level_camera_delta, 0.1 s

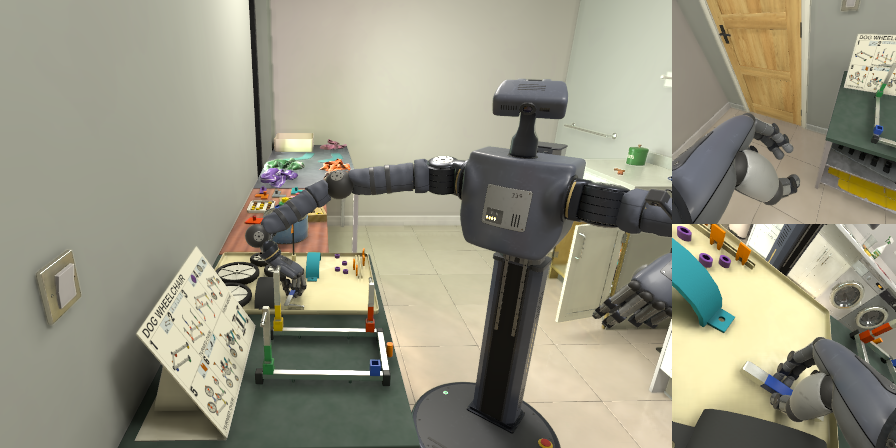R -133 703 1266, 0 100 0, 99 0 -13, 11, tips 15 33 125, 24 60 125, 6 59 125, -10 40 66, -21 39 59. L 473 396 655, -34 87 36, 72 0 69, 28, tips 15 -25 125, 24 -69 126, 6 -68 125, -10 -40 66, -21 -39 59. Base. Camera 1523, 0 35 94, 100 -1 0

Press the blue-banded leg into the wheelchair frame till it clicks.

R501501500500500500489t502523492i498491497m499490496r500500497l501500497 L500500500500500500501t500500500i500500500m500500500r500500499l500500500 B500500500
